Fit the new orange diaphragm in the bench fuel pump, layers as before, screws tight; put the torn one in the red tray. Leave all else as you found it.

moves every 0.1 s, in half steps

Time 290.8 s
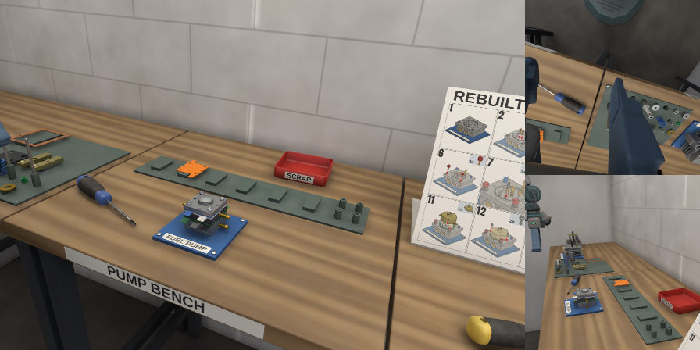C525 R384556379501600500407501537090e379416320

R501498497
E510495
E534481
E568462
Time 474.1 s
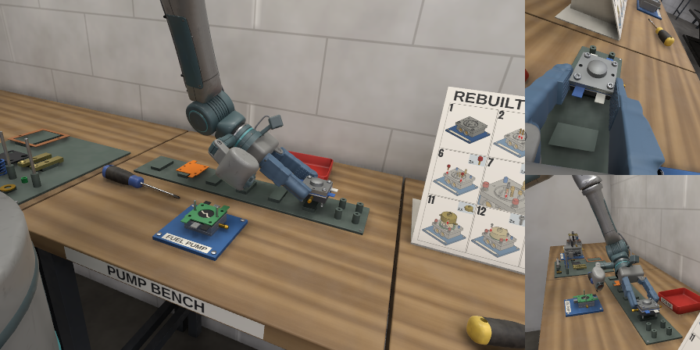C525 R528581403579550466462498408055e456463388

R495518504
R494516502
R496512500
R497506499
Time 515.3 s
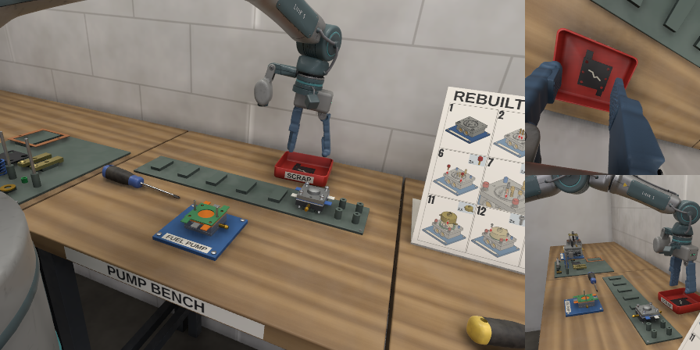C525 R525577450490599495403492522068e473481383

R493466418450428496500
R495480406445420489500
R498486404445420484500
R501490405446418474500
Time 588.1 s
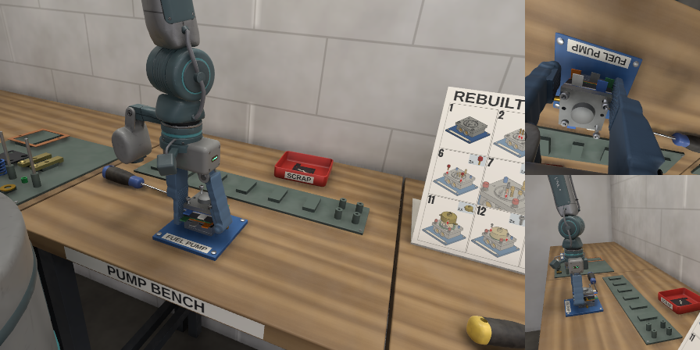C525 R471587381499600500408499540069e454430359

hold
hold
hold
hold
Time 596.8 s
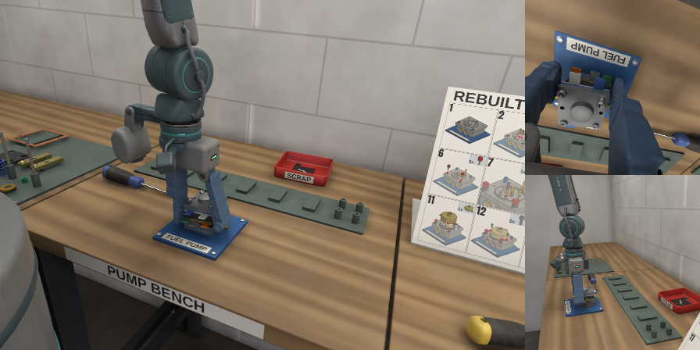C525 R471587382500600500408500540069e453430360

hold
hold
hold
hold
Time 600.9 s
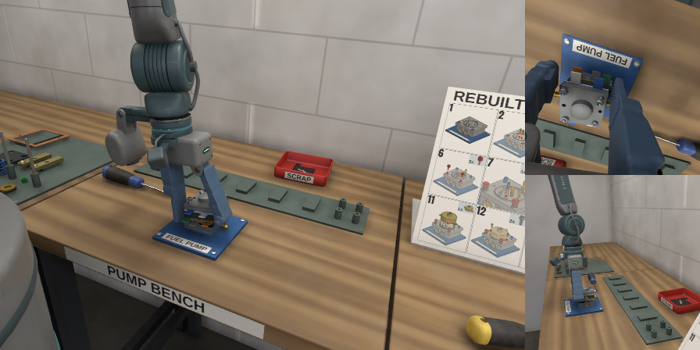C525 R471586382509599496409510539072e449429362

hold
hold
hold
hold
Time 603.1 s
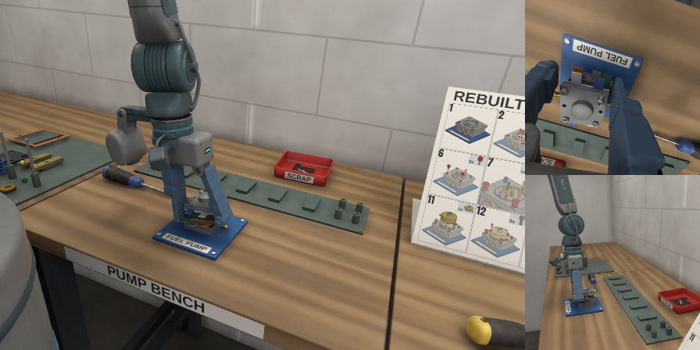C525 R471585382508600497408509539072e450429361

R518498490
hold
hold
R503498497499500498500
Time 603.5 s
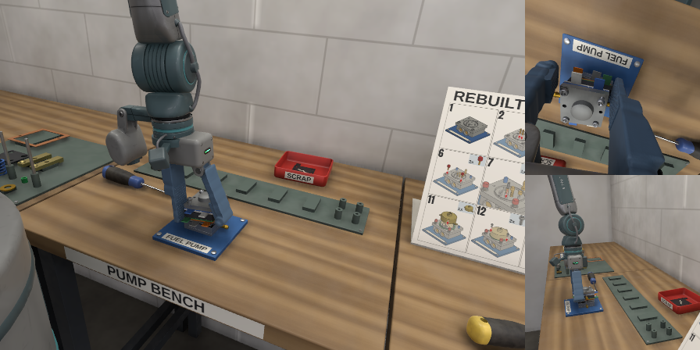C525 R471585382508600497408509539072e450429361

hold
hold
hold
hold
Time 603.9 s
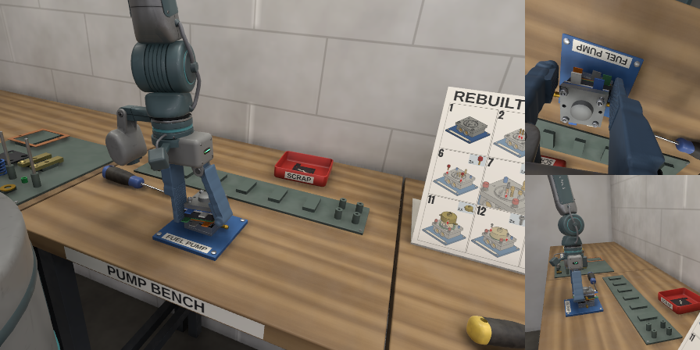C525 R471586382508600497408509539072e450429361

hold
hold
hold
hold
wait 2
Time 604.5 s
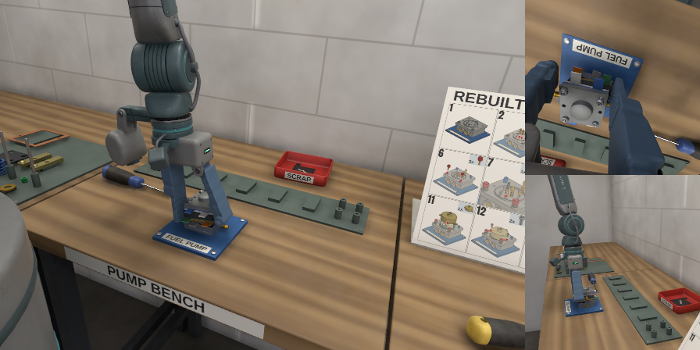C525 R471586382509600497408509539072e449429361

hold
hold
hold
hold
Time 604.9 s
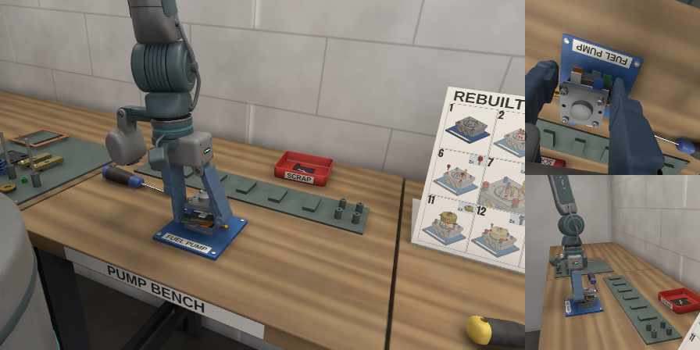C525 R471586382509600497408509539072e449429361

hold
hold
hold
hold
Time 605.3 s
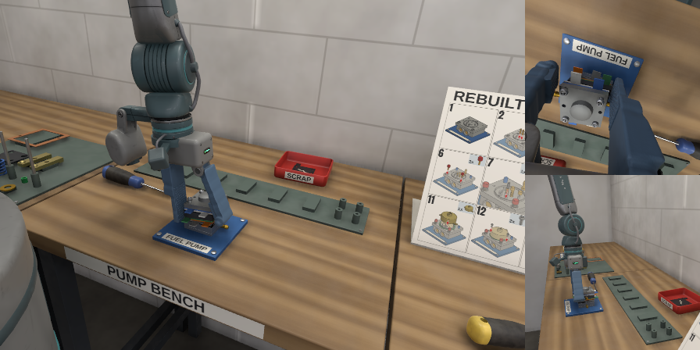C525 R471586382509600497408509539072e449429361

hold
hold
hold
hold
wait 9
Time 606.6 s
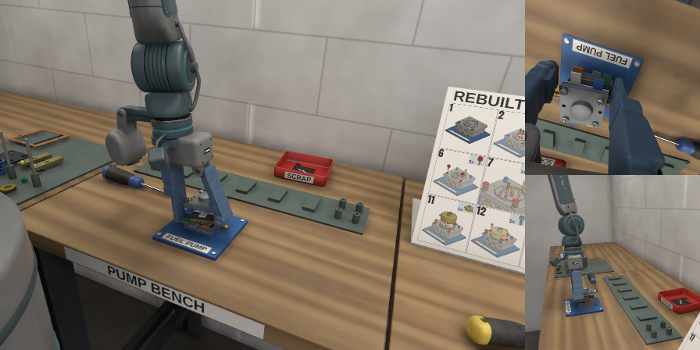C525 R471586382509600497408509539072e449429361

hold
hold
hold
hold
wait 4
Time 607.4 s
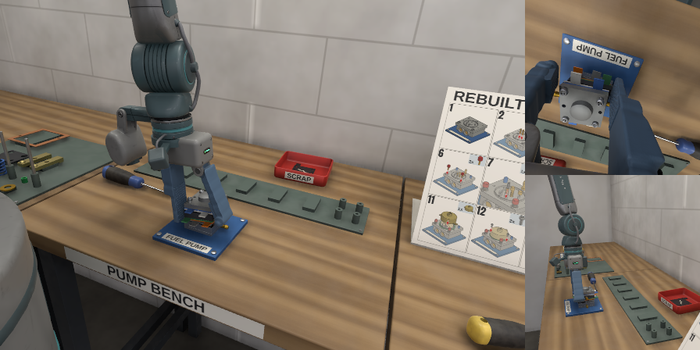C525 R471586382509600497408509539072e449429361

hold
hold
hold
hold
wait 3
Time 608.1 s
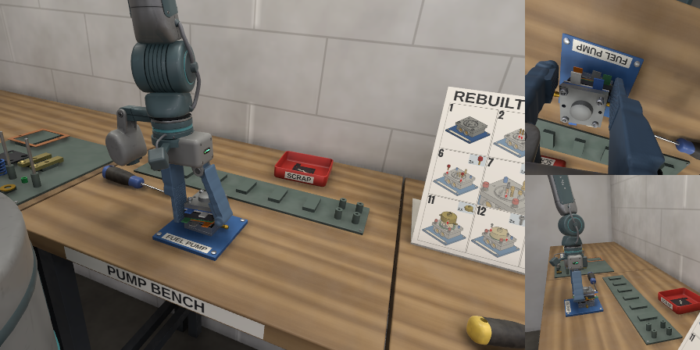C525 R471586382509600497408509539072e449429361

hold
hold
hold
hold
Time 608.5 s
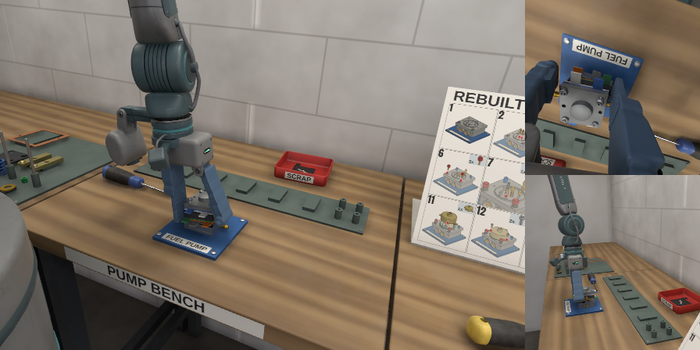C525 R471586382509600497408509539072e449429361

hold
hold
hold
hold
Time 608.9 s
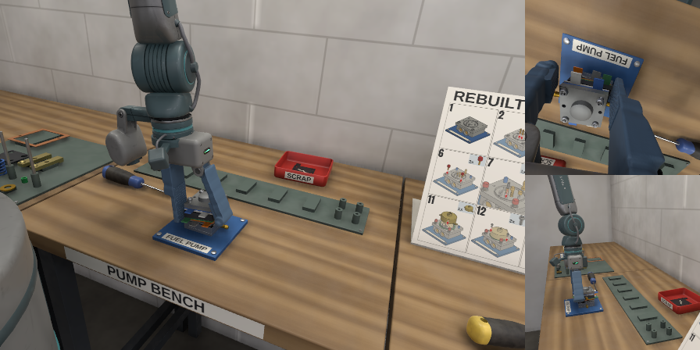C525 R471586382509600497408509539072e449429361

hold
hold
hold
hold
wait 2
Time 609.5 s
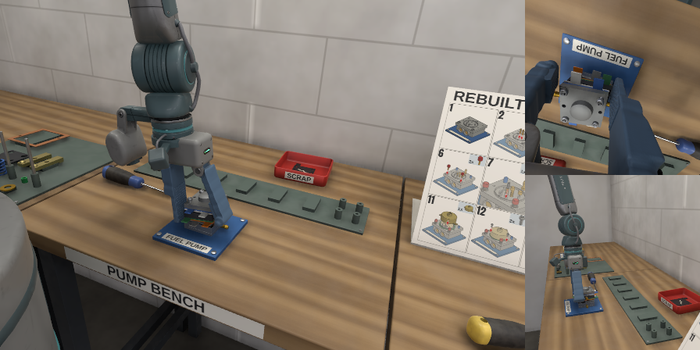C525 R471586382509600497408509539072e450429361

hold
hold
hold
hold
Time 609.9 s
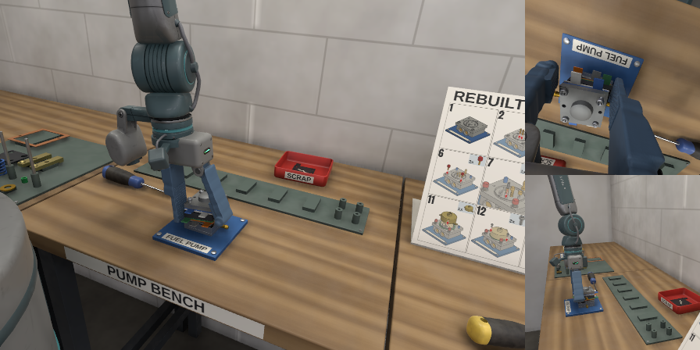C525 R471586382509600497408509539072e450429361

hold
hold
hold
hold
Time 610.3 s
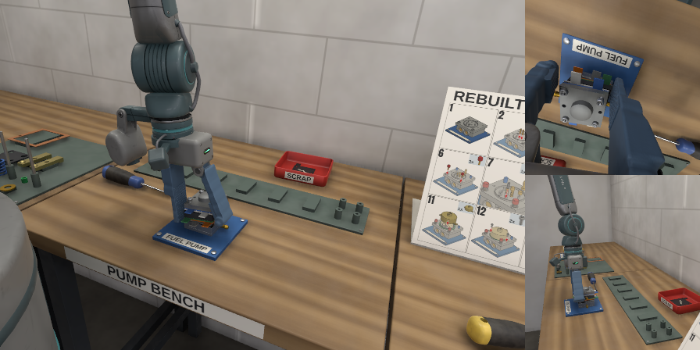C525 R471586382509600497408509539072e450429361

hold
hold
hold
hold
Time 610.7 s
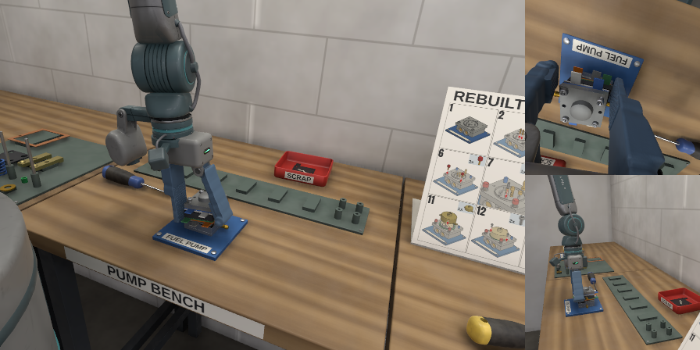C525 R471586382509600497408509539072e450429361

hold
hold
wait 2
R505496496498500496500
R503496497
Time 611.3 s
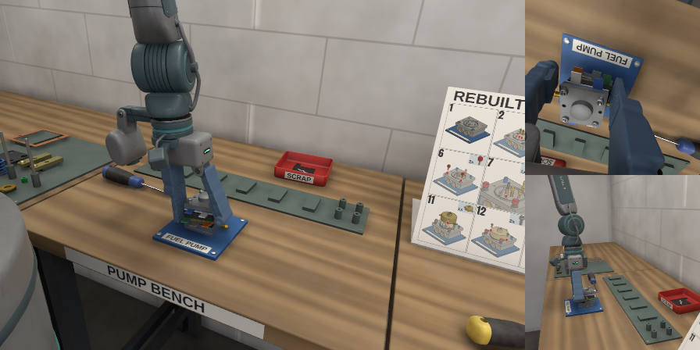C525 R471586382509600497408510539072e449429361

R501494497500500500500
R499490498502500504495
R499484498503500507500
R499480498504500509500
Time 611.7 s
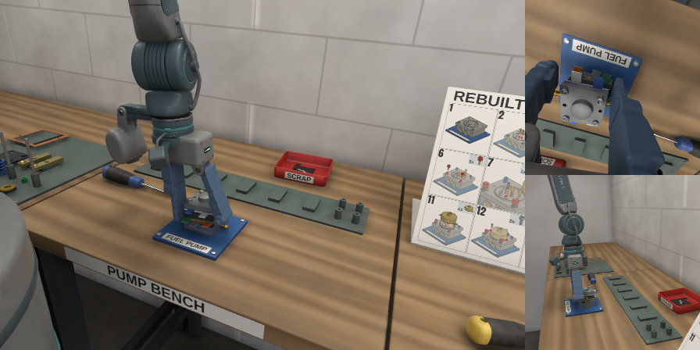C525 R471584382507600498408507539071e449428360

R500480500504500509500
R501482502504500509500
R500486500
R499488498502500504500
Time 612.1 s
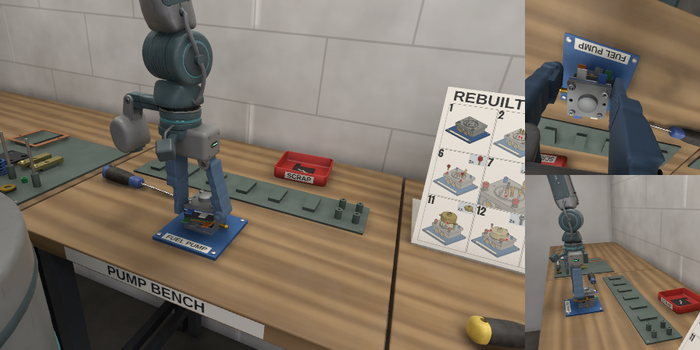C525 R472581382501600500408501539067e450426356

hold
hold
R497498499
hold
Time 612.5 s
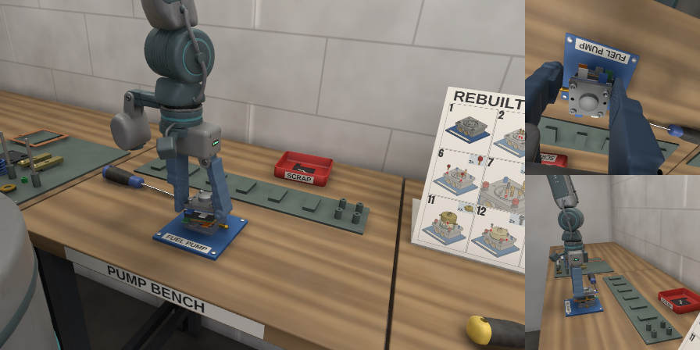C525 R472580382500600500408500539067e450426356

hold
hold
hold
hold
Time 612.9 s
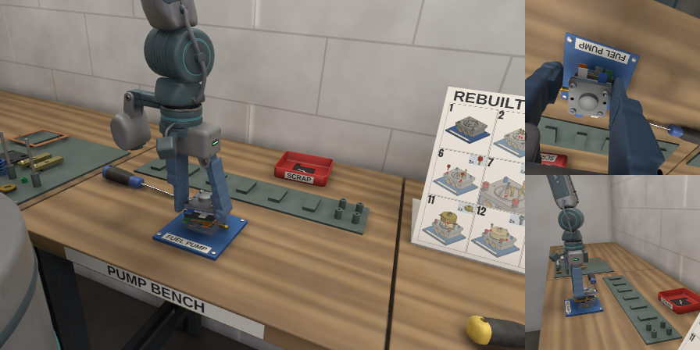C525 R472580382500600500408500539067e450426356

hold
hold
hold
hold
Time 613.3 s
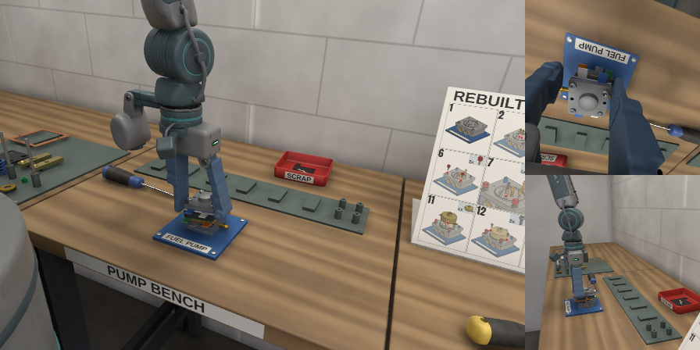C525 R472580382500600500408500539067e450426356

hold
hold
hold
hold
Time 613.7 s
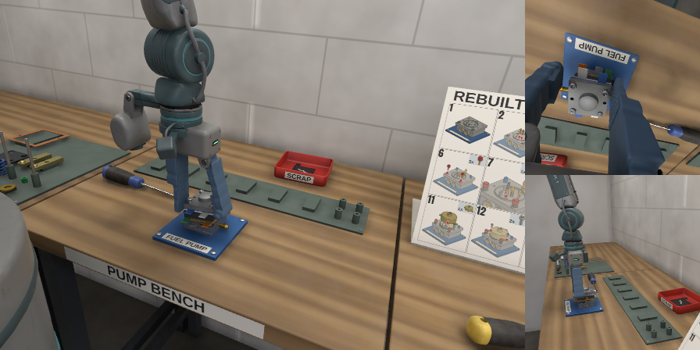C525 R472580382500600500408500539067e450426356

hold
hold
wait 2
R500498500500500500493
R502498499501500502488
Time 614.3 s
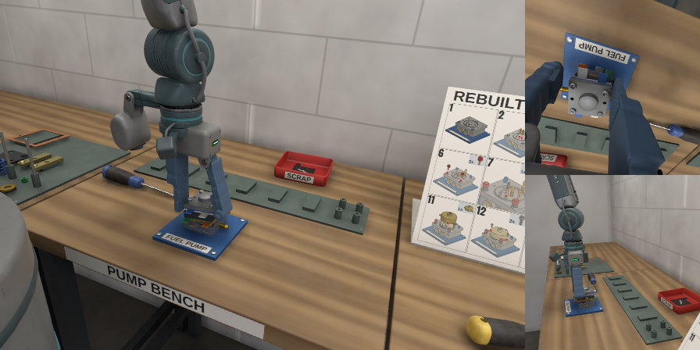C525 R472580382500600500408500539067e450426356

hold
hold
hold
R499498498502502499490
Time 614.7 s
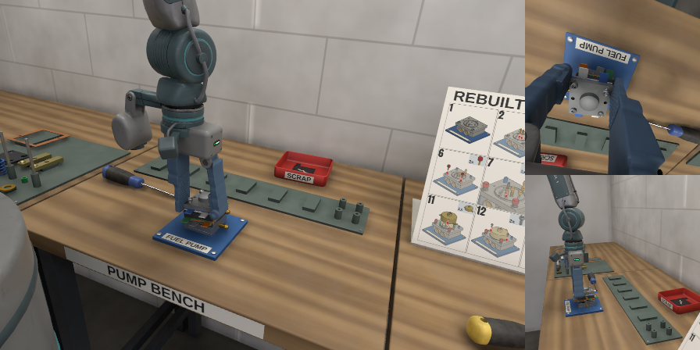C525 R472580382500600500408500539057e450426356

hold
hold
hold
hold
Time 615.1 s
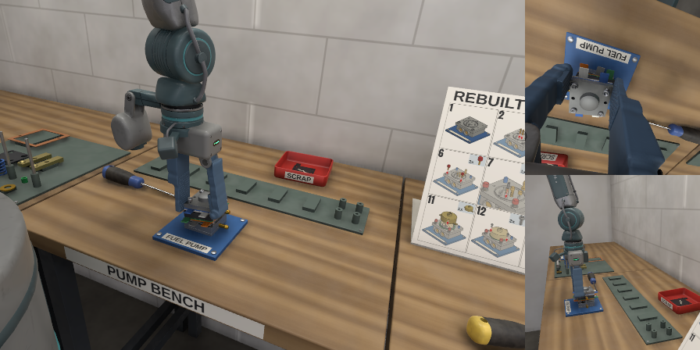C525 R472580382500600500408500539056e450426355

hold
R497498499
R497496499
R497494499
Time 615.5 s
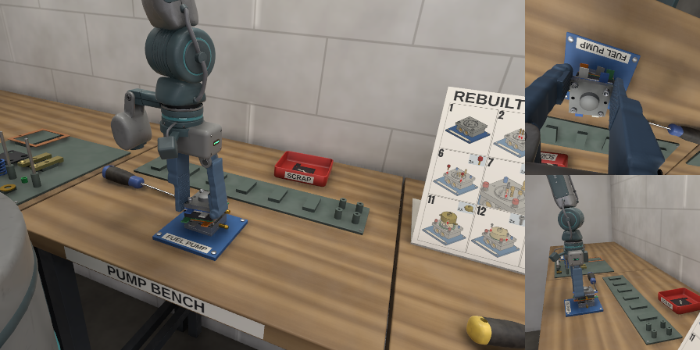C525 R472580382500600500408500539056e450426355

R499492498
R499492498500502500500
R497492497
R497490497
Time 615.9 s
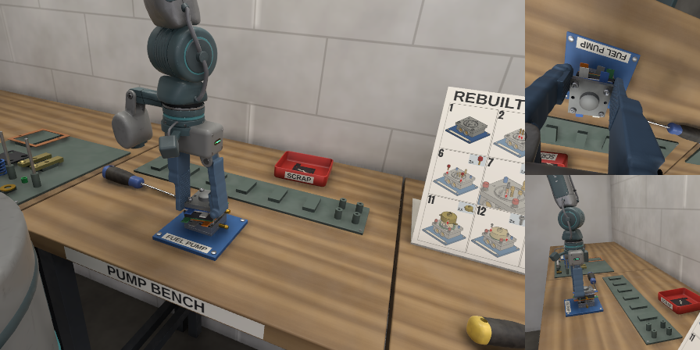C525 R472580382500600501408499539055e450426355

R497490497
hold
hold
hold
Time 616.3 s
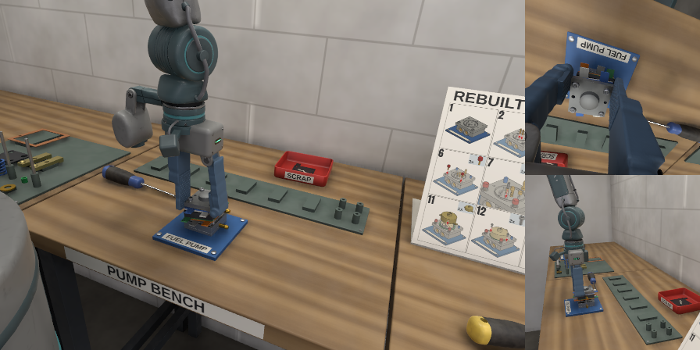C525 R472579382499600501408499539055e450425355

hold
hold
hold
hold
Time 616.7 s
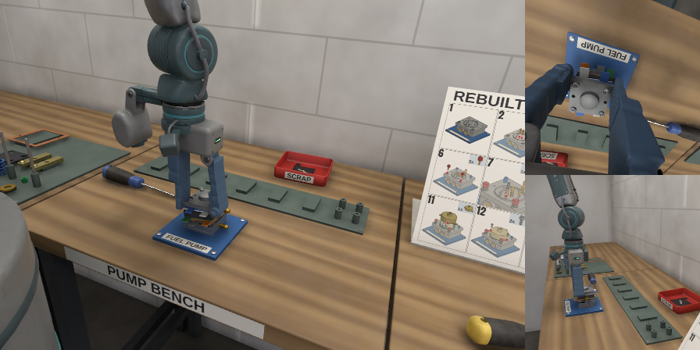C525 R472579382499600501408499539055e450425354

hold
hold
hold
hold
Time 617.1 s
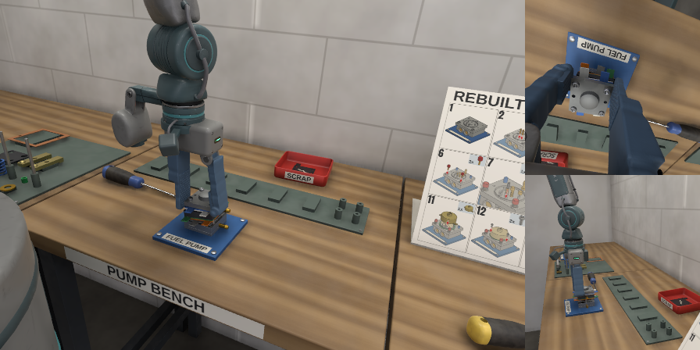C525 R472579382500600501408500539055e450425354

hold
hold
hold
hold
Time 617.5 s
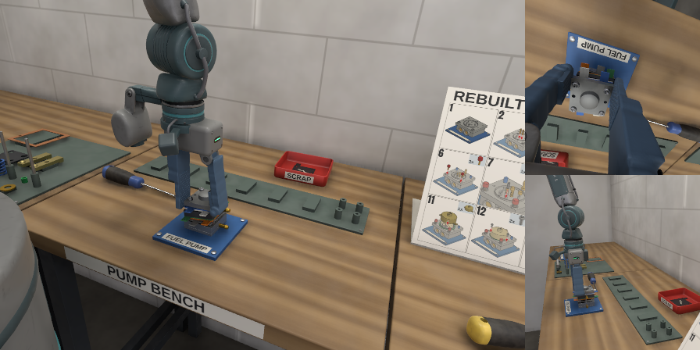C525 R472579382500600501408500539055e449425354

hold
hold
hold
hold
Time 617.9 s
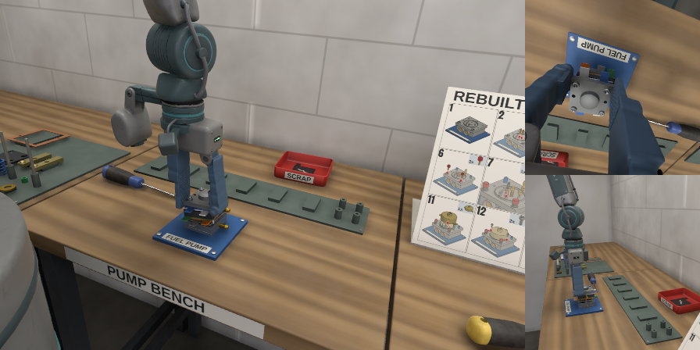C525 R472579382500600501408500539055e449425354

hold
hold
hold
hold
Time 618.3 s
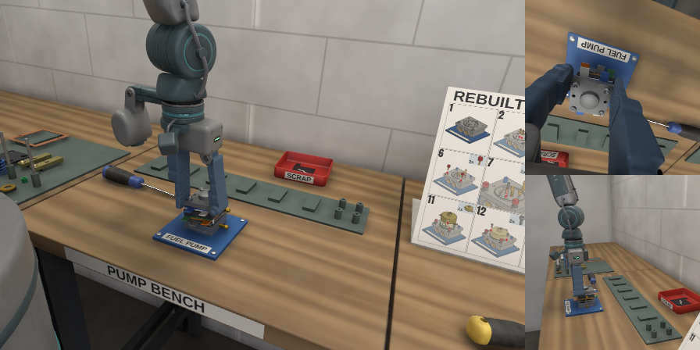C525 R472579382500600501408500539055e449425354

hold
hold
hold
hold
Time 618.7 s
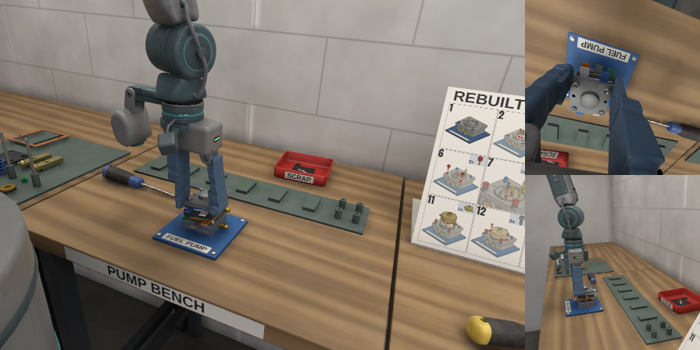C525 R472579382500600501408500539055e449425354

hold
hold
hold
hold
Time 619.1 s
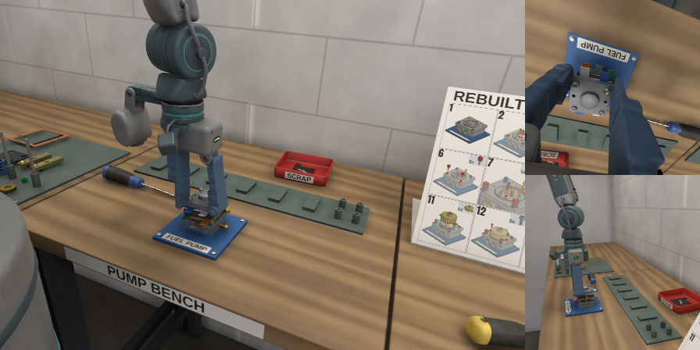C525 R472579382500600501408500539055e449425354

hold
hold
hold
hold
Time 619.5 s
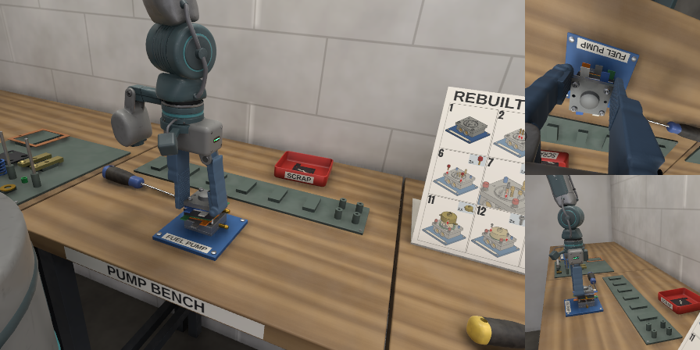C525 R472579382500600501408500539055e449425354

hold
hold
hold
hold
